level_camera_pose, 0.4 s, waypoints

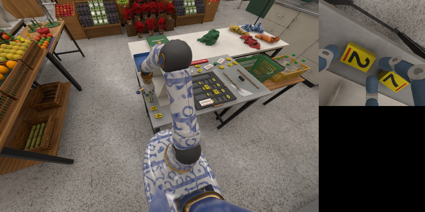R -76 638 517, 0 100 2, -30 -2 95, 47, tips 0 -57 147, 17 10 147, -17 10 147. Base. Camera 670, 0 84 55, 100 0 0
R481660379500600502470498595047t500500500i500500500m500500500 B500500500

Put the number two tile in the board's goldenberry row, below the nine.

R481663379500600502470498595047m500501500
